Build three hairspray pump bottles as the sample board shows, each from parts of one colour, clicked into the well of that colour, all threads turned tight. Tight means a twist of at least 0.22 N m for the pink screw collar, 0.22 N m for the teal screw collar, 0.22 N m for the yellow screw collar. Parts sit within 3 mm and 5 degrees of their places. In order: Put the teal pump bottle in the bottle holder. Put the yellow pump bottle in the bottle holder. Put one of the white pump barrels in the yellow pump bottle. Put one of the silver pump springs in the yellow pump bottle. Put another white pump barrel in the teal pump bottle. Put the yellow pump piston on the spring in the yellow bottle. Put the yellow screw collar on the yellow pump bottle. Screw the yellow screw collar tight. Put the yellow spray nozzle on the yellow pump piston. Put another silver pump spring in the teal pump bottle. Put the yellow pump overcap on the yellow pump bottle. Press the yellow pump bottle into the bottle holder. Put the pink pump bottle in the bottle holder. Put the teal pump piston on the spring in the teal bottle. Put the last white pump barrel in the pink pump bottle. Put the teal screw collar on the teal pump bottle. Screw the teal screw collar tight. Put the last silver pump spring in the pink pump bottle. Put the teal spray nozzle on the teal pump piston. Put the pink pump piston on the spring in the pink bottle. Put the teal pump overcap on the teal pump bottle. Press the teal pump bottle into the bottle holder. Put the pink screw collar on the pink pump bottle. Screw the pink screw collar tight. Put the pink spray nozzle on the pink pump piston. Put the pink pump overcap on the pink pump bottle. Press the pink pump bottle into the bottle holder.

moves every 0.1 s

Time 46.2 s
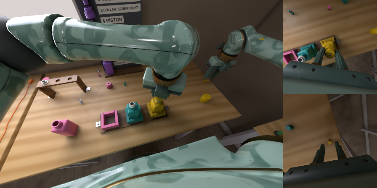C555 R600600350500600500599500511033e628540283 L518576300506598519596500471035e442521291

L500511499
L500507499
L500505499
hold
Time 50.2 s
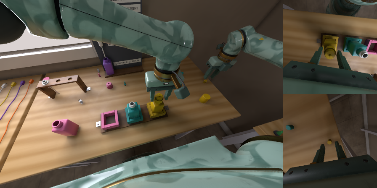C555 R600600350500600500599500511033e628540283 L518581300501600496402500483047e450504286

L499500500501469501500e500496498
L500499499501468501500
L500499499501468500500
L500499499501468501500
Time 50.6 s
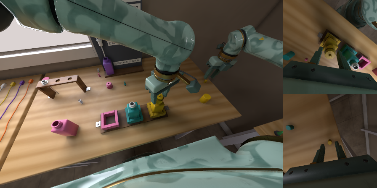C555 R600600350500600500599500511033e628540283 L518580300501600499421500439047e452499283

L500500499501471501500
L500500499501482500500
hold
hold
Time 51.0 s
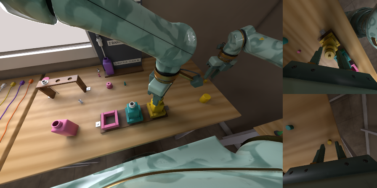C555 R600600350500600500599500511033e628540283 L518581300500600500441500419047e454496281

L500499500500500500500
L500499500500500500460
L500500499500500500460
L500500499500500500465
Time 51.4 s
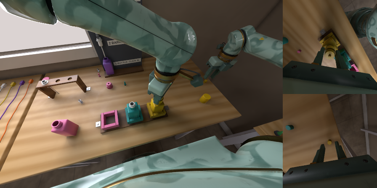C555 R600600350500600500599500511033e628540283 L518581300500600500442500419035e454496281

hold
L500500499500504500500
L500501499500524500500
L499503500500545500500
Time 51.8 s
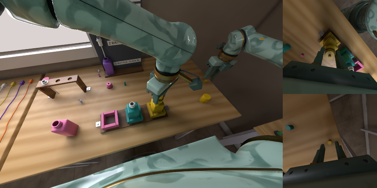C555 R600600350500600500599500511033e628540283 L518581300500600500423500436035e453497282

L499504500500555500500
L499505500501557500500
L499505500501557500500
L499505500501557500500
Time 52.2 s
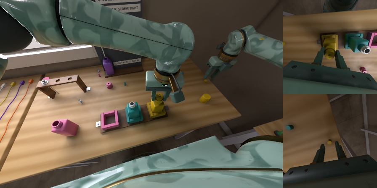C555 R600600350500600500599500511033e628540283 L518581300500600500401500516035e449508287

L499505500501557500500
L499505500501556500500e494530508
L499505500501557501500e496531507
L499505500501557501500
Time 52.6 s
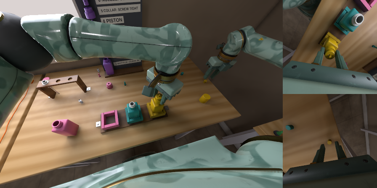C555 R600600350500600500599500511033e628540283 L518581300500600500447500585035e446520291

L499505500501557500500
L499505500501557500500
L498505500501557501500e500529502
L498505500501557501500e501530501
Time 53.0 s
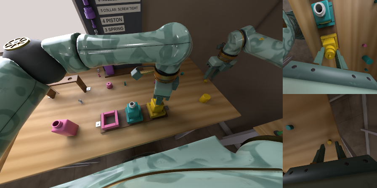C555 R600600350500600500599500511033e628540283 L518581300500600499530500595035e446530292

L498505500501557500500e501528500
L498506500501557500500e502528499
L498506500501557500500e503529498
L498506500501557500500e504528498
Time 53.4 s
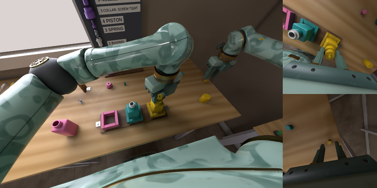C555 R600600350500600500599500511033e628540283 L518581300500600500592500540035e447541292

L498506500501557500500
L498506500501557500500e501516498
L498506500501558500500e499508498
L498506499501557500500e498506499
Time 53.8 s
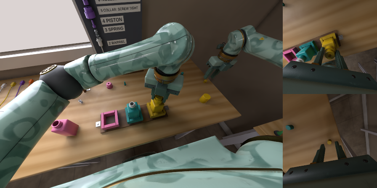C555 R600600350500600500599500511033e628540283 L518581300500600500590500457035e449546291

L497506499500557500500e498506499
L497506500500557500500e499506499
L497506500500557501500e499505499
L497506500500557501500e499503500
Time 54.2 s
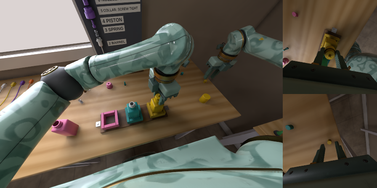C555 R600600350500600500599500511033e628540283 L518581300500600500526500404035e448546291

L497506500500557501500e500509499
L497506500501557500500e503518496
L497506500501557500500e505523494
L497506500501554501500e507522494
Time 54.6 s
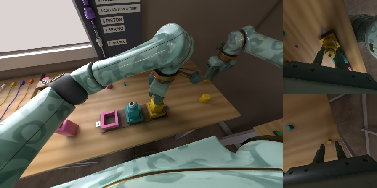C555 R600600350500600500599500511033e628540283 L518581300500600500445500417035e450551290

L497504500500534501500
L497503500500512500512
hold
hold
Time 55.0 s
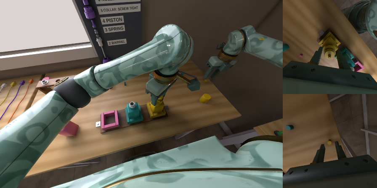C555 R600600350500600500599500511033e628540283 L518582300500600500429500429047e451554289

hold
L500499499500496500500
L500499499500477500500
L500499500500455501500
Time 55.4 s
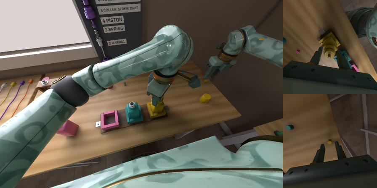C555 R600600350500600500599500511033e628540283 L517582300500600500449500414047e450553289

L500499500500445500500e494480505
L500499500500444500500
L500499499500444500500
L500498500500444499500e494479503
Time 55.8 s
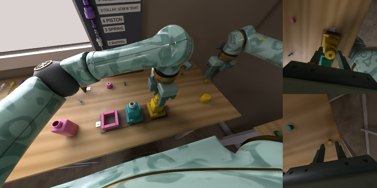C555 R600600350500600500599500511033e628540283 L517582300499600500531501405047e448543291

L500498499500443499500
L500499499499443500500
L500499500499444500500
L500499500500444499500
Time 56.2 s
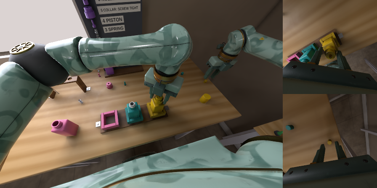C555 R600600350500600500599500511033e628540283 L517581300500600500592500461047e446532292

L500499499500444500500
L500499499499443500500
L501499499499443500500
L500499500500444500500
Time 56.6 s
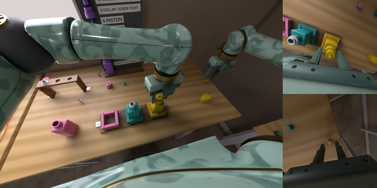C555 R600600350500600500599500511033e628540283 L518581300500600500589500545047e446521291

L500499500500445500500
L500500499500444499500
L500500499499443499500
L500499499499444500500
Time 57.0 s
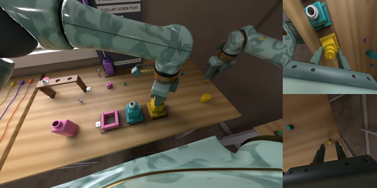C555 R600600350500600500599500511033e628540283 L517581300500600500524500597047e448511288

L500499500499444500500
L500499499500444500500
L500499499500444500500e506487494
L500500499499444499500e502496498
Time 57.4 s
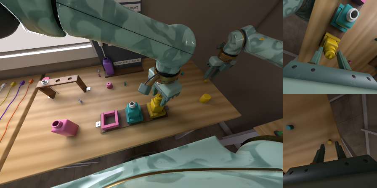C555 R600600350500600500599500511033e628540283 L518581300500600500442500582047e451502285

L499500500499444499500e500498499
L499499500499444500500e499500500
L500499499499444500500e500502501
L501500499500444500500e500500500
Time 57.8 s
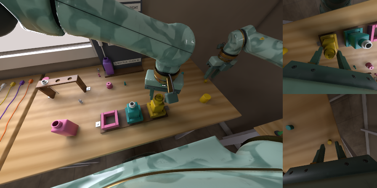C555 R600600350500600500599500511033e628540283 L517581300500600500401500510047e451501284

L500500499500444500500e500502501
L500500499499443500500
L500500500499443499500
L500499500500447500500
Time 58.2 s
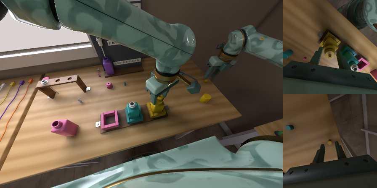C555 R600600350500600500599500511033e628540282 L518581300500600500427500432047e453498282

L500499499500467500500
hold
hold
hold
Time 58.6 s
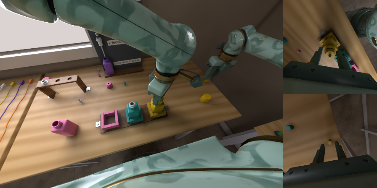C555 R600600350500600500599500511033e628540282 L518581300500600500441500419047e456495280

L500499499500500500460
L500499499500500500460
L500500500500500500465
hold
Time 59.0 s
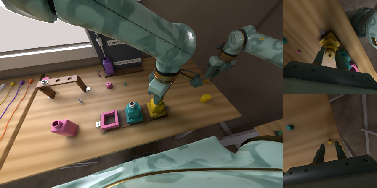C555 R600600350500600500599500511033e628540283 L518581300500600500441500419035e456495280

L499500500501504500500
L499501500501524500500
L499502500501545500500
L499504500501555500500
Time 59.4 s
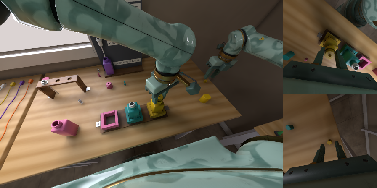C555 R600600350500600500599500511033e628540283 L518581300500600500412499453035e453499283

L499505501501557500500
L499505501501557500500
L499505501501557500500
L499505501501557500500
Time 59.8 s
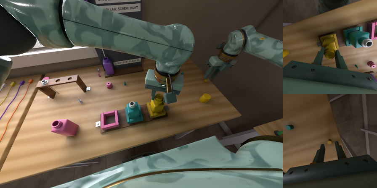C555 R600600350500600500599500511033e628540283 L518581300499600500407500536035e449509288

L499505501501557500500
L499505501501558500500
L499505501501558500500e495533507
L499505501501557500500
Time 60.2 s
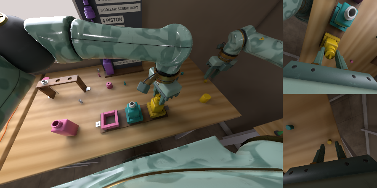C555 R600600350500600500599500511033e628540283 L518581300500600500467500594035e446521291

L499505501501557500500
L499505501501557500500
L498505501501557500500
L498505501501557500500e499530500
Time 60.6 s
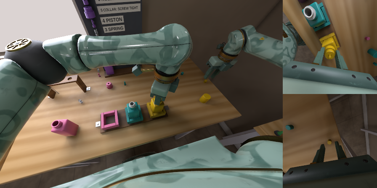C555 R600600350500600500599500511033e628540283 L518582300500600499549501587035e446531292

L498505501501557500500e501531499
L498506501501557500500e502529499
L498506501501557500500e503527498
L498506500501557500500e504527497
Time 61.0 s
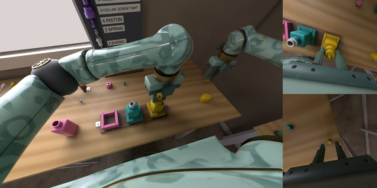C555 R600600350500600500599500511033e628540283 L518582300500600500598500520035e447542292

L498506500501557500500e502522497
L498506500501558500500e500514498
L498506500501557500500e499509498
L498506500500557500500e499509498
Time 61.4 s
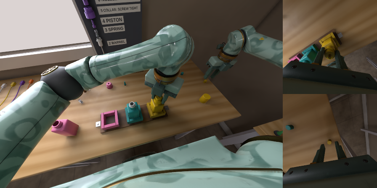C555 R600600350500600500599500511033e628540283 L518582300500600500579500438035e449546291

L497506500500557500500e498507499
L497506500500557500500e497504500
L497506501500558500500e498504500
L497506501500557500500e499506499
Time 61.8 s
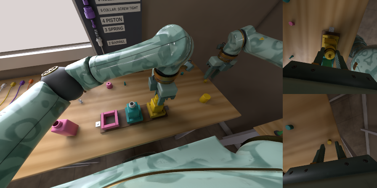C555 R600600350500600500599500511033e628540283 L518582300500600500505500400035e449547291

L497506500501556500500e501511498
L497506500501557500500e504519496
L497506500500554500500e506522495
L497504501500533500500e504515496
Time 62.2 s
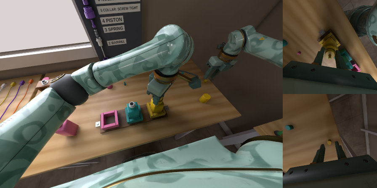C555 R600600350500600500599500511033e628540283 L518582300500600500433500426035e450552290

L497503501500512500513
hold
hold
hold
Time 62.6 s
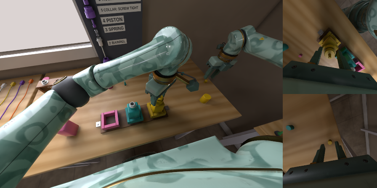C555 R600600350500600500599500511033e628540282 L517583300500600500429500429048e451554289

L501499499501496500500
L501499499500476500500
L500499499500455500500
L500499499500446500500
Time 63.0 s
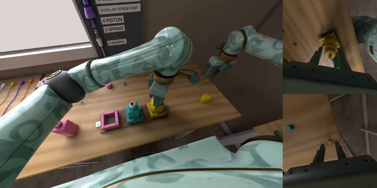C555 R600600350500600500599500511033e628540283 L518583300500600500468500405048e449549290

L500498500500444500500e494479504
L500498500499444500500
L500499500499444500500
L500499500500444500500
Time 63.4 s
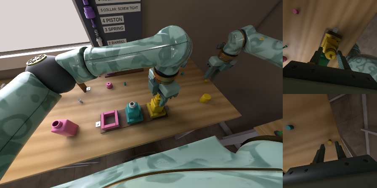C555 R600600350500600500599500511033e628540283 L518582300499600500551500414048e447539292

L500499499500444499500
L500499499500444499500
L500499500499444500500
L500499500499444500500e499478498
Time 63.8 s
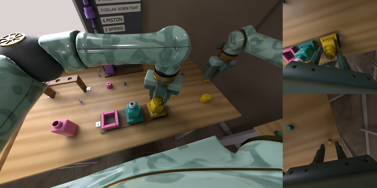C555 R600600350500600500599500511033e628540283 L518582300500600500598500482048e446528292

L500499499500444500500
L500499499500444500500
L500499499499445500500
L500499499499444499500
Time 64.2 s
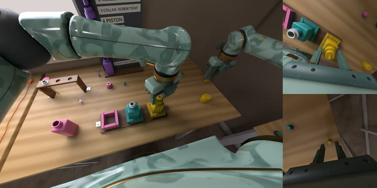C555 R600600350500600500599500511033e628540283 L517582300500600500579500562048e446518290

L500499499500444500500
L500499499500444500500
L501499499499444499500
L500500499499444499500
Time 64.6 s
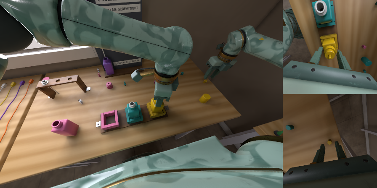C555 R600600350500600500599500511033e628540283 L518582300500600500504500600048e449508287

L500500500499444500500e508482492
L500499500499444500500e505490495
L500499499499444500500e503496498
L500500499500444500500e501498499
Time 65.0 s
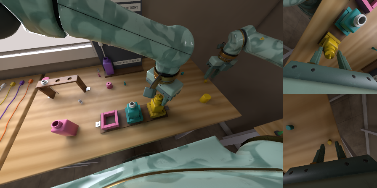C555 R600600350500600500599500511033e628540282 L518582300500600500427500569048e451502285

L500499499500444500500e500500500
L500500499499444500500e499500500
L500500500499444499500e500498499
L500500500500444499500e500500500
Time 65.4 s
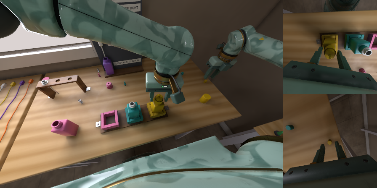C555 R600600350500600500599500511033e628540283 L518582300500600500400500490048e452502284

L499499500500444500500e499500500
L499499499499444500500
L500499499499448500500
L501499499500467500500
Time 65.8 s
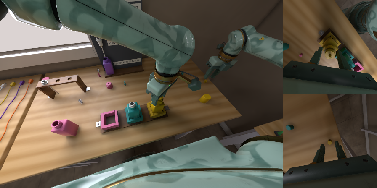C555 R600600350500600500599500511033e628540283 L517582300500600500436500423048e454498282

L500500500500488500500
L499500500
hold
hold
hold
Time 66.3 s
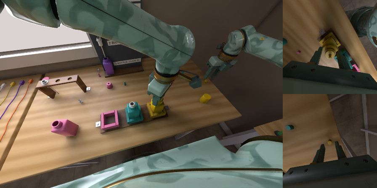C555 R600600350500600500599500511033e628540283 L517582300500600500440500420048e455497282

hold
L500500499
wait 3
L500500499500500500460
L500500499500500500460
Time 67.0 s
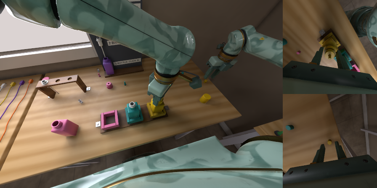C555 R600600350500600500599500511033e628540283 L518582300500600500440500420035e455497281

L500499500500500500460
L499499500500500500490
L499500500501513500490
L499501500501536500490
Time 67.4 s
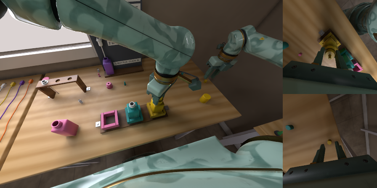C555 R600600350500600500599500511033e628540283 L517582300500600500428500430035e454497282

L499503500501551500500
L499504500501556500500
L499504500501556500500
L499504500501556500500
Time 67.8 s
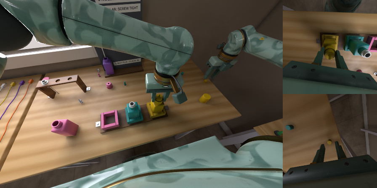C555 R600600350500600500599500511033e628540283 L518582300500600500400500506035e449507287

L499504500500557500500
L499504500500557500500
L499504500501558500500
L499504500501558500500e494530506
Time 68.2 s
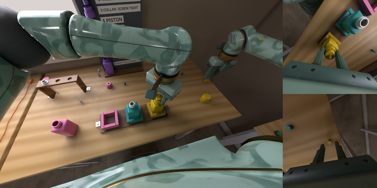C555 R600600350500600500599500511033e628540283 L518582300500600500440500580035e447518290

L498505500501557500500e495531505
L498505500501556500500e498529504
L498505500501557501500e500528503
L498505500501557501500e501528501
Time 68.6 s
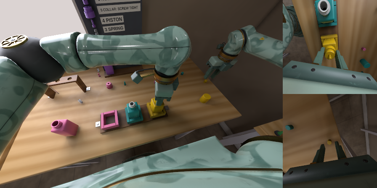C555 R600600350500600500599500511033e628540283 L518582300500600500521500598035e445529292

L498505500501557500500e501527500
L498505500501556500500e502528499
L498505500501557500500
L498505500501557500500
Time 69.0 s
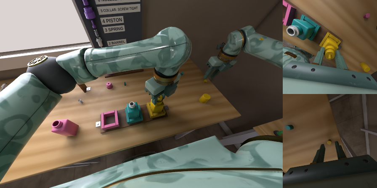C555 R600600350500600500599500511033e628540283 L518583300500600499587500549035e446540292

L498505500501557500500e504527497
L498505500501557500500e504524497
L497505500501557500500e501516498
L497505500501557500500e499509498
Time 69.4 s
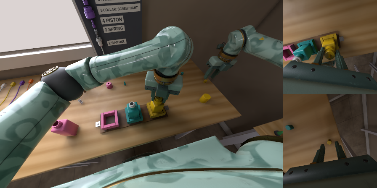C555 R600600350500600500599500511033e628540283 L518583300500600500594500466035e448547291

L497505500501557500500e498506499
L497505500500557500500e498505499
L497505500500557500500e498504500
L497504500500557500500e498504499
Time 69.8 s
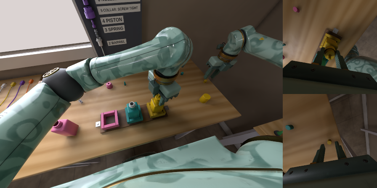C555 R600600350500600500599500511033e628540283 L518583300500600500536500407035e448548291

L497504500500557500500e499502500
L497503500501557500500e500507499
L497503500501557500500
L497502500501558501500
